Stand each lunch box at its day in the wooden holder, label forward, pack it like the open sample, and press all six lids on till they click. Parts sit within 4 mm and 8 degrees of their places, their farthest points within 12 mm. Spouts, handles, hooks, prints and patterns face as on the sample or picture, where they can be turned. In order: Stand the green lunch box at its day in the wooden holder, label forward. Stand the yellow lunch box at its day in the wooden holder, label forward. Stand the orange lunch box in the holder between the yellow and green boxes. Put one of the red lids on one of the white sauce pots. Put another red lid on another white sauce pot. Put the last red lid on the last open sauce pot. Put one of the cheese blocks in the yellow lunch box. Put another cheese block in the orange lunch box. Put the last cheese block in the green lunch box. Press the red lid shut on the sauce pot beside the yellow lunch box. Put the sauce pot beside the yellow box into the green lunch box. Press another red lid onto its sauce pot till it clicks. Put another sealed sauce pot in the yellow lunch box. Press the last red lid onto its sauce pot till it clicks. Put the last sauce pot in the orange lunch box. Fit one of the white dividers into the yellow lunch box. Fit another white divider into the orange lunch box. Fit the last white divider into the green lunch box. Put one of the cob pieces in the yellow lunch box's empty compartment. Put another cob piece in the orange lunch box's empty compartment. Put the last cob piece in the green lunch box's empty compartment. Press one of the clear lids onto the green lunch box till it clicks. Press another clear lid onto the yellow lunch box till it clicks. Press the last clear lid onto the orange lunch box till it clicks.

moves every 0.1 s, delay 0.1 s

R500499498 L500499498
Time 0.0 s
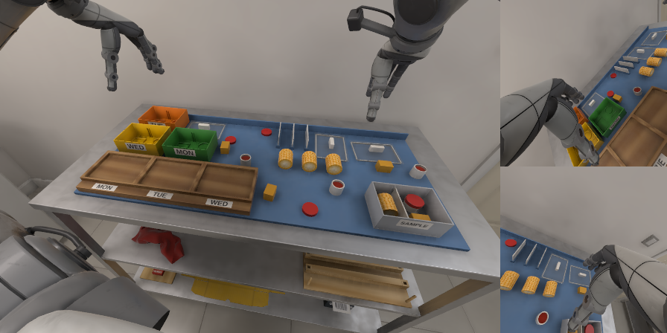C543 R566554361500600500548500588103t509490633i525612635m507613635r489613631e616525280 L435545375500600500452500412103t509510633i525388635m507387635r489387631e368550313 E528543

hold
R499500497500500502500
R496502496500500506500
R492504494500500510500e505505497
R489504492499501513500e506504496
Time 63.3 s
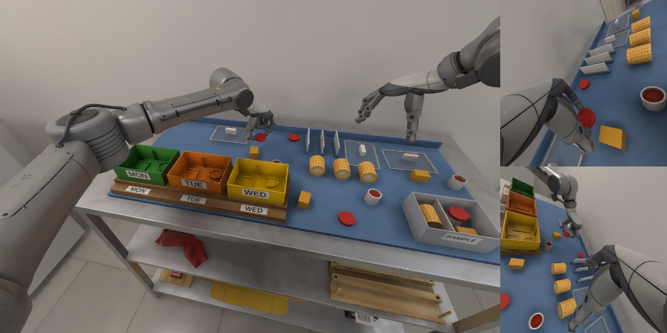C542 R580569362500600500443500582103t509490633i525612635m506613635r489613631e646540273 L509607407501600501415502448022t515477622i517424623m506453573r489455565e423557332 E500542

L517500450501512496500t500496499e483508495
L515502454501511496500t500495499m500500499e487508496
L513503461501510496500i501505499r500499499e490509496
L509504471500507497500t500495499m501500498r500499498
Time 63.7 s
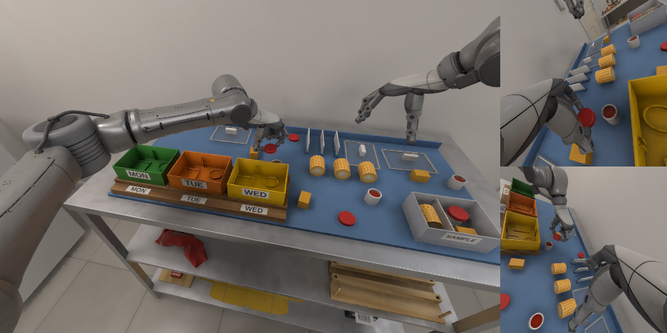C542 R580569362500600500443500582103t509490633i525612635m506613635r489613631e646540273 L516605387507600503407508463022t515477622i517424623m506453573r489455565e415560330 E500542

L505506482t500495499m501500498
L502506491499502499500
L501503496t500497500i500503499
Lm500500501r500500501
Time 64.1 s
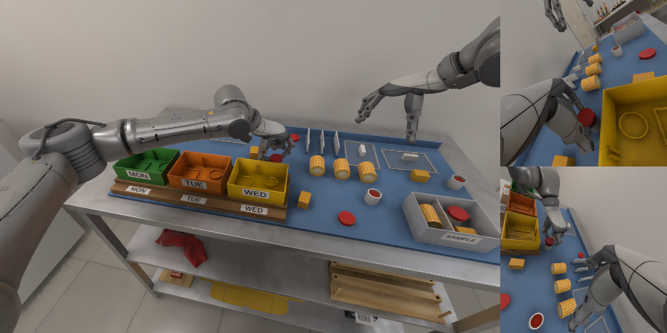C542 R580569362500600500443500582103t509490633i525612635m506613635r489613631e646541273 L520608379510599503405510469022t515476622i517424624m507453571r489455563e413563329 E500542

Lm499500502r500501502
hold
hold
L498500499501500497500
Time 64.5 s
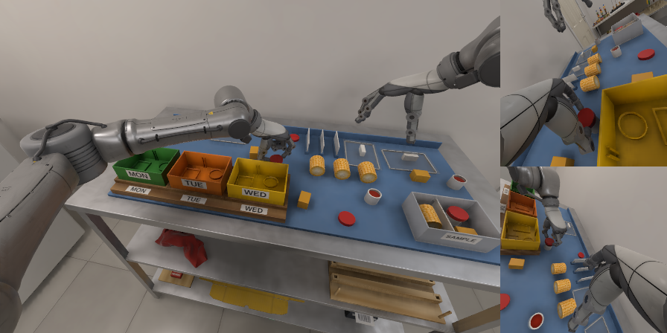C542 R580569362500600500443500582103t509490633i525612635m506613635r489613631e646540273 L520608378510599502405511470022t515477622i517424623m506453573r489455565e413563329 E500542

L498501499502500493500
L496502498503499490500
L496503498504499488500
L497503498504500489500
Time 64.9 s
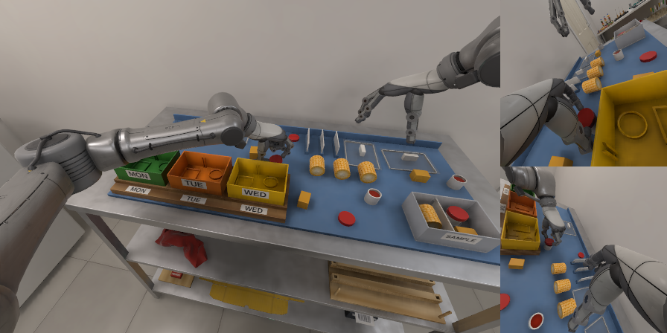C542 R580569362500600500443500582103t509490633i525612635m506613635r489613631e646540273 L519609378521598506407522470022t515477622i517424623m506453573r489455565e409567327 E500542

L498503499503500491500
L499503499501500494500
L500503499
L502503500
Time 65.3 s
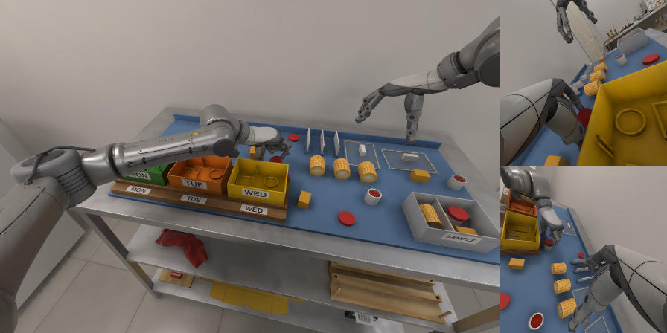C542 R580569362500600500443500582103t509490633i525612635m506613635r489613631e646541273 L519610379532594509410533470022t515477622i517424623m506453573r489455565e405575324 E500542

L505502501500500501500
L504501501498500508500
L503501500496500514500
L502502499495500517500
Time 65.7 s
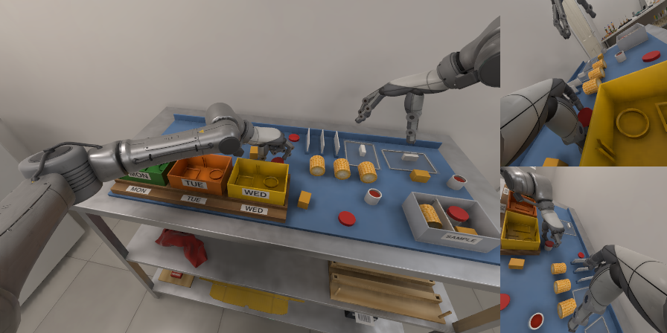C542 R580569362500600500443500582103t509490633i525612635m506613635r489613631e646541273 L521611379525597507408526470022t515477622i517424623m506453573r489456565e408573325 E500542

L501502499495500517500
L500501499497500511500
hold
hold
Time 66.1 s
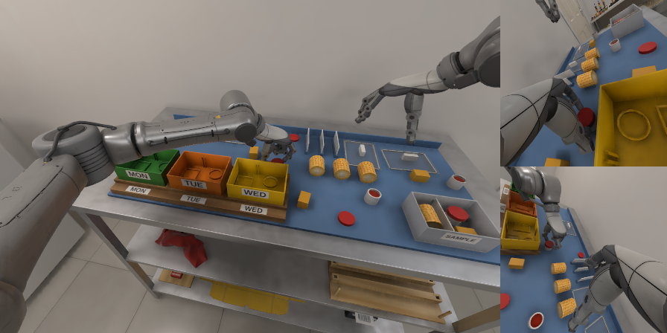C542 R580569362500600500443500582103t509490633i525612635m506613635r489613631e646540273 L521612379506600501405506469022t515477622i517424623m506453573r489455565e416564330 E500542

hold
hold
hold
Lt500498500i500502500
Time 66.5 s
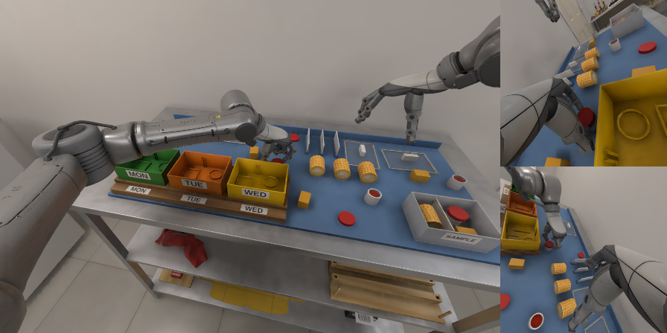C542 R580569362500600500443500582103t509490633i525612635m506613635r489613631e646541273 L521612379506600501405506469022t515477622i517423623m506453573r489456565e416564330 E500542

Lt500499500i500501500
Lt500501500i500499500
hold
Lt500502500i500499500
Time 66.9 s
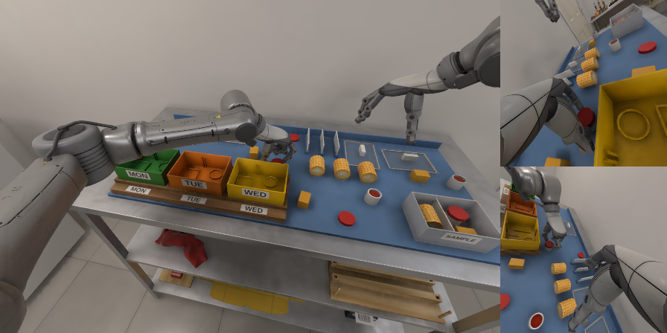C542 R580569362500600500443500582103t509490633i525612635m506613635r489613631e646541273 L521612379506600501405506469023t515477622i517422624m506453573r489456565e416564330 E500542

Li500499500
Lt499504501i499496500
Lt499503500
Li500497500m500500503r500501502
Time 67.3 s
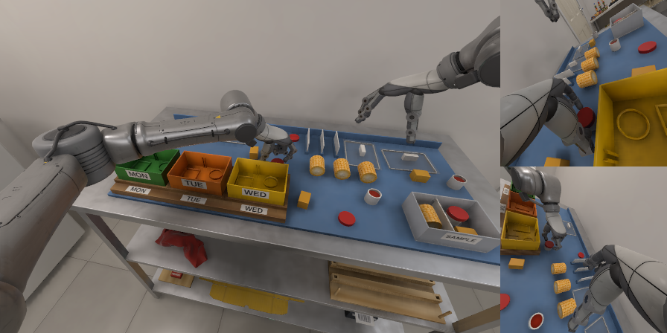C542 R580569362500600500443500582103t509490633i525612635m506613635r489613631e646540273 L521613379506600501405506469028t515480623i516419624m506453573r489456565e416564330 E500542

Lm500500505r500501504
Lm500500505r500501505
Lm500500504r500500504
hold
